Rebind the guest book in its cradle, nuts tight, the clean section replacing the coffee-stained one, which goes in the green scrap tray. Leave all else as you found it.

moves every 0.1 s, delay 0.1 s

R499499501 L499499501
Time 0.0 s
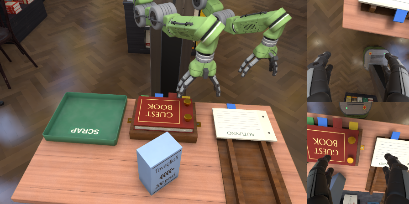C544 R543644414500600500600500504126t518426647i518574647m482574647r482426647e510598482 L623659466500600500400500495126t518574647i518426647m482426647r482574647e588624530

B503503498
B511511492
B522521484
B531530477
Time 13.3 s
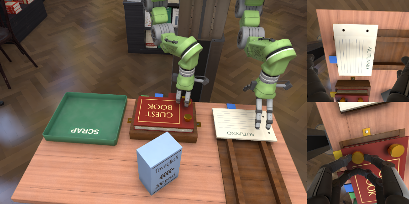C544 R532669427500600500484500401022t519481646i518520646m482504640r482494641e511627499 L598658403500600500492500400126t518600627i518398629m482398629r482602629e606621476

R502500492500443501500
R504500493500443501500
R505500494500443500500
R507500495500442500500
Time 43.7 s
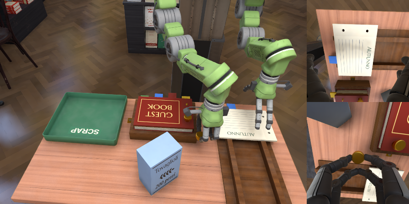C544 R546662373500600500499500600023t518482646i518520646m482505641r482496640e526616446 L598658403500600500492500400126t518600627i518398629m482398629r482602629e606621476

R500527498i498452468
R500527501i498452468
R500526502499500499500i498452468
R499524502i498452468
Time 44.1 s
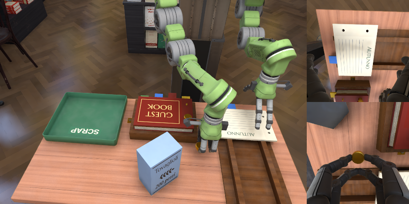C544 R546674370500600500509500600023t518482646i518520646m482505641r482496640e526619445 L598658403500600500492500400126t518600627i518398629m482398629r482602629e606621476

R499522501i498452468
R499519501i498452468
R499516501i498452468
R500512501i498452468
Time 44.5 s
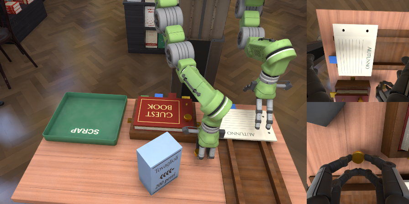C544 R546684370500600500509500600023t518482646i518520646m482505641r482496640e526622445 L598658403500600500492500400126t518600627i518398629m482398629r482602629e606621476

R500509502t500527487i498461479m500476485r500524485
R500505502t500510497i499485496m500491496r500509496
Rt500499500i500500501m500500501r500500501
Rt500499500i500501500m500501500r500499500
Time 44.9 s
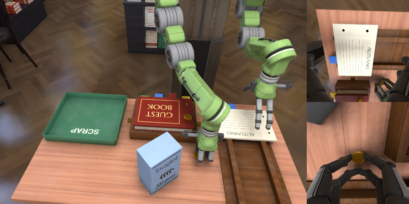C544 R547689371500600500509500600024t518481646i518521646m482505641r482495641e526623445 L598658403500600500492500400126t518600627i518398629m482398629r482602629e606621476

R499499501t500499499i500501499m500501499r500499499
Rt500499499i500502499m500501499r500499499
Rt500495500i500505500m500508501r500492501
Rt500490501i500510500m500517504r500483504
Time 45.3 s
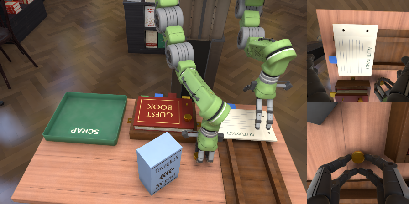C544 R547688371500600500509500600029t518478646i518523646m482508642r482493641e526623445 L598658403500600500492500400126t518600627i518398629m482398629r482602629e606621476

Ri500507500m500518504r500481504
Rt500496500i500503500m500514503r500485503
Rm500508502r500491502
Rt500501500m500505501
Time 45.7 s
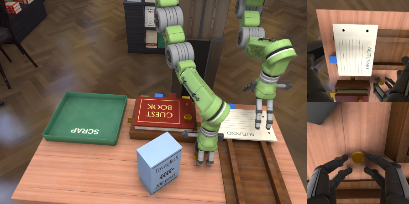C544 R547688371500600500509500600046t518469647i518531646m482524645r482476645e526623445 L598658403500600500492500400126t518600627i518398629m482398629r482602629e606621476

Rr500497501
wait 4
R499499501
hold
hold
R499490502
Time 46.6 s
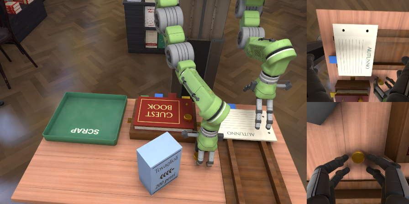C544 R546688370500600500509500600044t518470647i518530646m482529646r482471646e526623445 L598658403500600500492500400126t518600627i518398629m482398629r482602629e606621476

R499480502
R499473501
R499470501
R499468501
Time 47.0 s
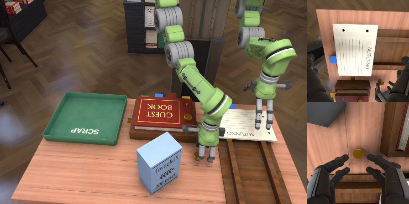C544 R546679371500600499509501600044t518470647i518530646m482529646r482471646e526622446 L598658403500600500492500400126t518600627i518398629m482398629r482602629e606621476

R499468502
R499468502500501500500
R499468503500504500500
R497473507501515500500
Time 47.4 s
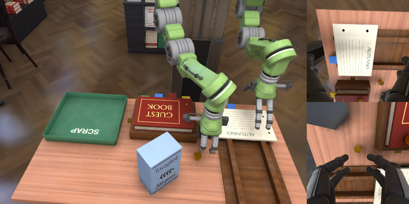C544 R546666371501600499510501599044t518470647i518530646m482529646r482471646e526618445 L598658403500600500492500400126t518600627i518398629m482398629r482602629e606621476

R494482512501527500500
R492492515501535500500
R492497515500538500500
R492499515500538500500
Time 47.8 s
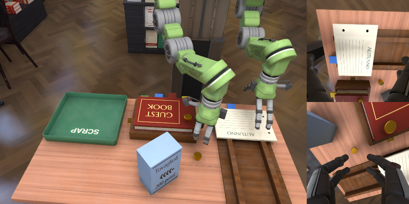C544 R544659376501600499551501586044t518470647i518530646m482529646r482471646e525618447 L598658403500600500492500400126t518600627i518398629m482398629r482602629e606621476

R492500515501538500500e495505510
R492500516501538500500
R492500516501538500500
R492500516501538500500
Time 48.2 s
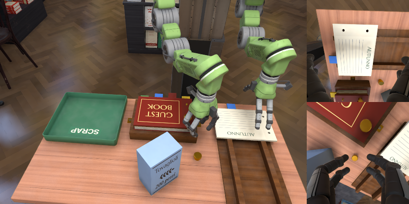C544 R540659382500600499590500544044t518470647i518530646m482529646r482471646e523622453 L598658403500600500492500400126t518600627i518398629m482398629r482602629e606621476

R492499515500538499500
R492500515500538499500
R492500515501537500500
R492500516501537500500
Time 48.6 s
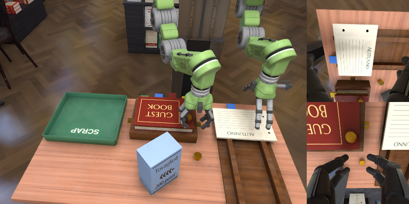C544 R537659388501600499599499487044t518470647i518530646m482529646r482471646e521625458 L598658403500600500492500400126t518600627i518398629m482398629r482602629e606621476

R492499516500538500500
R492499515500538500500
R492500515501538500500
R492500515501539499500
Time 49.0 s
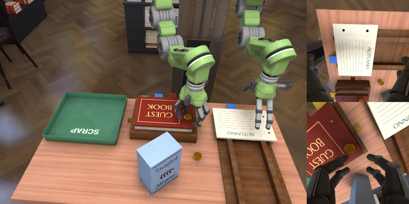C544 R534659395500600499576499435044t518470647i518530646m482529646r482471646e519625465 L598658403500600500492500400126t518600627i518398629m482398629r482602629e606621476

R492500515500538499500
R492500515500536500500
R493500514501533500500
R495500510501525500500
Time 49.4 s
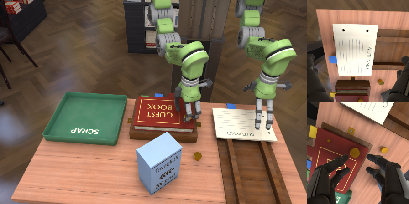C544 R530659401500600499529499404044t518470647i518530646m482529646r482471646e516625471 L598658403500600500492500400126t518600627i518398629m482398629r482602629e606621476

R497500507500516500500
R499499504500507500500
R500499502500502500500
hold
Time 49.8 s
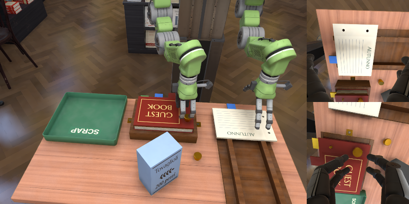C544 R529659404500600499509499400044t518470647i518530646m482529646r482471646e516625474 L598658403500600500492500400126t518600627i518398629m482398629r482602629e606621476

hold
hold
R500501501500505500500
R500503502501511500500
R500505504501519500500e499499503
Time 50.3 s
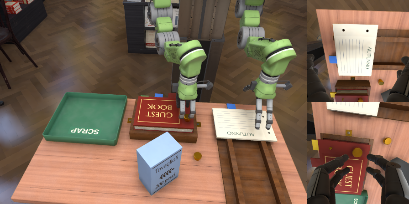C544 R530660404500600500503500400044t518470647i518530646m482529646r482471646e516625474 L598658403500600500492500400126t518600627i518398629m482398629r482602629e606621476

R501507505500526500500e499499506
R501508506499530500500e499502506
R501508506500531500500e499507505
R501509505500526500500e500508504
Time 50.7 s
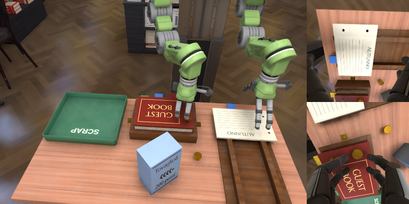C544 R530663405500600500464500407044t518470647i518530646m482529646r482471646e515625477 L598658403500600500492500400126t518600627i518398629m482398629r482602629e606621476

R501511504500519500500e500510503 Le500499499
R500511503500511500500
R500509501t500503500i500498500m500498500r500502500
R500505501t500508500i500492500m500492500r500508500
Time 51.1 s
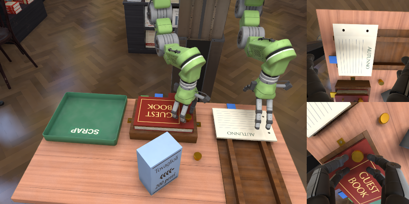C544 R530668407500600500442500418044t518470647i518530646m482529646r482471646e515630478 L598658403500600500492500400126t518600627i518398629m482398629r482602629e606621476

R500502501t500512500i500489500m500488500r500512500
Rt500512500i500489500m500488500r500512500
Rt500505500i500489500m500490500r500511500
Rt500509496i500488496m500489496r500511496
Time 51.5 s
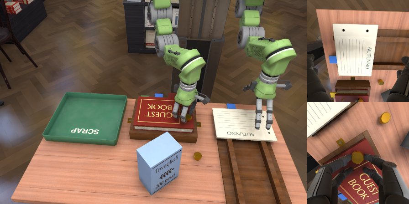C544 R530669407500600500442500418027t518479648i518522647m482518647r482482647e515631478 L598658403500600500492500400126t518600627i518398629m482398629r482602629e606621476

Rt500523489i500469484m500473485r500527485
Rt500535480i500455470m500461472r500538472
Rt500535479i500455469m500468476r500532476
Rt500538479i500453469m500469478r500531478
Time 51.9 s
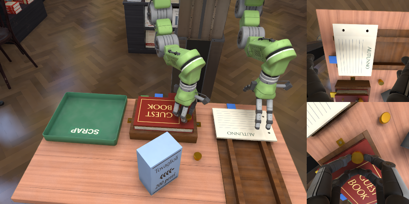C544 R530669406500600500442500418024t519480646i518520646m482505640r482495640e515631478 L598658403500600500492500400126t518600627i518398629m482398629r482602629e606621476

Rt500537479i500452468
R499499501t500534482i500455472m500472482r500528482
R499500501499496500500t500528487i500461479m500479488r500521488
R498500498500476500500t500522491i500470486m500486494r500514494
R497500494500454500500t499518493i500475489m500491496r500509496
R498500492500444500500t499520492i500472488m500488494r500512494
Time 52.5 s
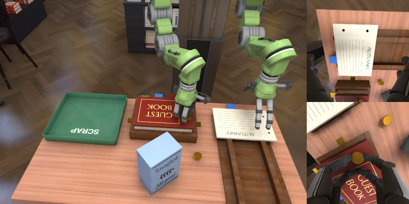C544 R530669406500600500456500410024t519481646i518520646m482505641r482495641e515630478 L598658403500600500492500400126t518600627i518398629m482398629r482602629e606621476

R500500492500443500500t499524490i500467485m500483491r500517491
R502500492500442500500t500528487i500463480m500479487r500521487
R504500493500442500500t500531485i500459477m500475484r500525484
R505500495499443500500t500534482i500455472m500471480r500528480e502488496
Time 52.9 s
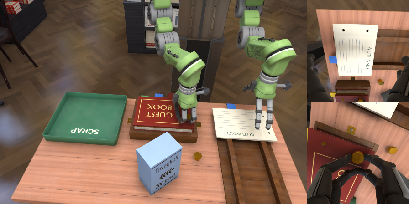C544 R530669402500600500539500408024t518480646i518520646m482505642r482495642e515626475 L598658403500600500492500400126t518600627i518398629m482398629r482602629e606621476

R507500496499443500500t500537479i500452467m500468476r500532476
R508500497500442500500
R509499499500442500500t500536480i500452468
R509499501499443500500m500469477
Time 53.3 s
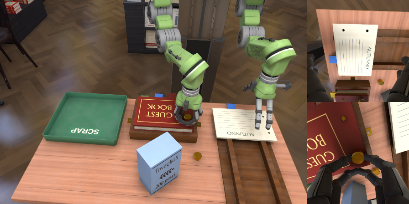C544 R533669399500600500596500471023t519481646i518520646m482505641r482495641e516621473 L598658403500600500492500400126t518600627i518398629m482398629r482602629e606620476

R509500503499443500500
R508500505500442500500
R507499507500442500500
R505499508499443500500
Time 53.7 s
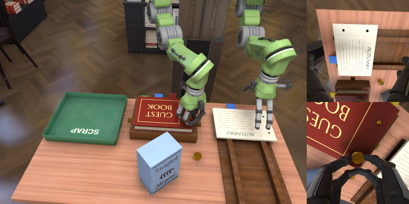C544 R536669400500600500583500555023t519481646i518520646m482505641r482495641e517618474 L598658403500600500492500400126t518600627i518398629m482398629r482602629e606620476

R503500509500443500500
R501500510500443500500
R500500510500442500500e498501508
R497500510500442500500e498505508
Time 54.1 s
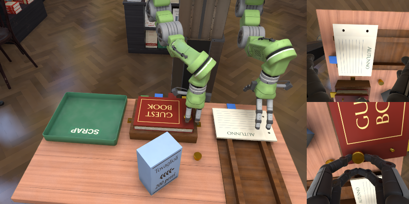C544 R539669403500600500511500599023t519481646i518520646m482505641r482495641e517615477 L599658403500600500492500400126t518600627i518398629m482398629r482602629e606620476

R495499509500443500500e497505507
R494500508500443500500e497505507
R492500507500443500500e497503506
R491500505500442500500e497502505
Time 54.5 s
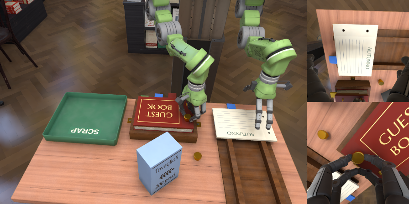C544 R538669407500600500431500572023t519481646i518520646m482505641r482495641e516617481 L599658403500600500492500400126t518600627i518398629m482398629r482602629e606621476

R490500503499442500500e497502504
R490499501499443500500e497503502 Le500499499
R490499500500447500500t499528487i501461479m500475484r500525484e498501500
R494500499500467500500t500510496i500485495m500491495r500509495e499499499
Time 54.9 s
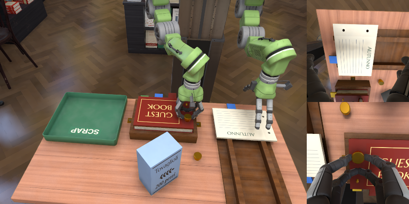C544 R534669408500600500400500493023t519481646i518520646m482505641r482495641e515618483 L598658403500600500492500400126t518600627i518398629m482398629r482602629e606620476

R498500500500488500500t500499500i500500501m500500501r500500501e500499499
Ri500501500m500501500r500499500
Rt500499500i500502500m500501500r500499500
Rt500499499i500502499m500501499r500499499
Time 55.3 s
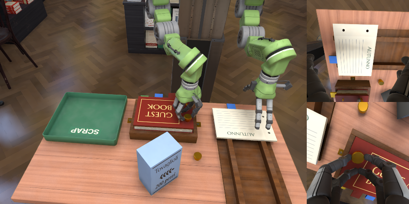C544 R532669408500600500407500464028t519479647i518522647m482507643r482493643e515617483 L598658403500600500492500400126t518600627i518398629m482398629r482602629e606620476

Rt500495500i500505500m500508501r500492501
R499499501t500491500i500508500m500516503r500484503
Ri500506501m500517504r500483504
Rt499498500i500502500m500514503r500486503
R501499501500504500500i500499500
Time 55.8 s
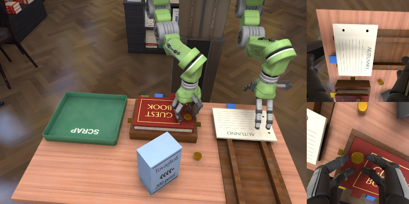C544 R532669408500600500407500464042t519471646i518529647m482519645r482481645e515617483 L598658403500600500492500400126t518600627i518398629m482398629r482602629e606620476

R504497499500525500500m500504501r500496501
R506496496500546500500m500502501
R505496495500555500500
R504496495500557500500m500501500r500499500
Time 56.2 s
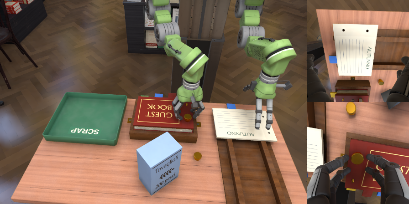C544 R534668407500600500400500500041t518472646i518528647m482527646r482473646e515619481 L598658403500600500492500400126t518600627i518398629m482398629r482602629e606620476

R503497496500558500500
R502498498500558500500
R502499498500557500500
R502500498500557500500
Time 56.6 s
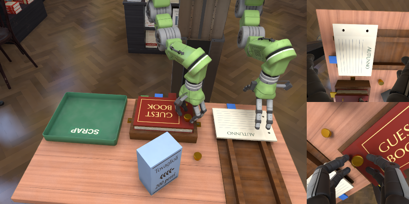C544 R535667405500600500436500577040t518472646i518528647m482528647r482472647e516623478 L598658403500600500492500400126t518600627i518398629m482398629r482602629e606620476

R501500498500557500500
R500499498500557500500
R499499497500558500500e501504496
R498500498500558500500
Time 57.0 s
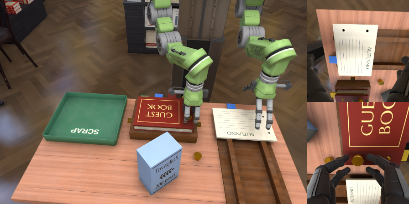C544 R536667404500600500517500599040t518472646i518528647m482528647r482472646e517627475 L598658403500600500492500400126t518600627i518398629m482398629r482602629e606620476

R497500499500557500500e500501496
R497499499500557500500e499499498
R497499499500557499500e499498498
R496500500500558499500
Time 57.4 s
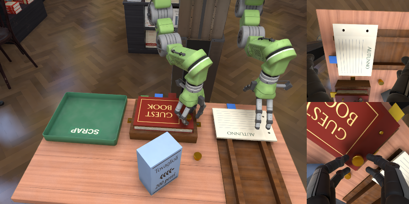C544 R535667402500600500587500550040t518472646i518528647m482528647r482472646e517627474 L598658403500600500492500400126t518600627i518398629m482398629r482602629e606620476

R496500501500558500500e499501499
R496499501500557500500e499498500 Le500504498
R497499502500557500500e499499500
R497500503500558500500e499501501
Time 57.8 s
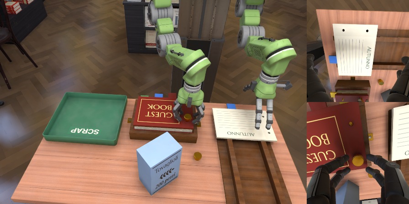C544 R533667402500600500594500465040t518472646i518528647m482528647r482472646e517627474 L598658403500600500492500400126t518600627i518398629m482398629r482602629e606621476

R496499503500558500500e498500502
R496500504500557500500e498501502
R496502505500557500500e498502504
R495503506500558500500e498505506
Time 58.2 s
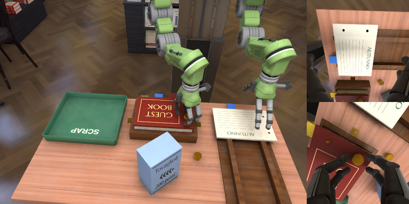C544 R532667403500600500534500406040t518472646i518528647m482528647r482472646e516628475 L598658403500600500492500400126t518600627i518398629m482398629r482602629e606621476

R496502508500558500500
R498502509500553500500
R499501506499533500500
hold
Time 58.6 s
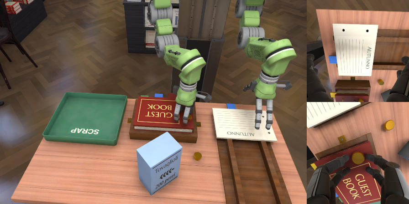C544 R530669406500600500451500413040t518472646i518528647m482528647r482472646e515631477 L598658403500600500492500400126t518600627i518398629m482398629r482602629e606621476

hold
R500499501500500500500
hold
Rt500502500i500497500m500497500r500503500
Rt500508500i500491500m500492500r500508500
Rt500512500i500488500m500488500r500512500
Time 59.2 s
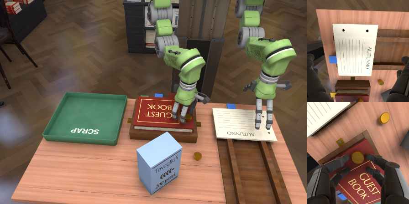C544 R530669407500600500442500418040t518472646i518528647m482528647r482472646e515632478 L598658403500600500492500400126t518600627i518398629m482398629r482602629e606621476

Rt500512500i500488500m500488500r500512500
Rt500502499i500495498m500496498r500504498
Rt500515493i500476489m500480490r500520490
Rt500527485i500459475m500466478r500534478
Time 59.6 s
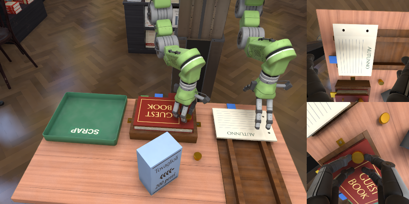C544 R530668407500600499443499418026t518480648i518522648m482516646r482484646e515632478 L598658403500600500492500400126t518600627i518398629m482398629r482602629e606621476

Rt500533480i500453468m500462473r500538473
Ri500454469m500472480r500528480
Rt501535481i500451468m500469480r500530480
hold
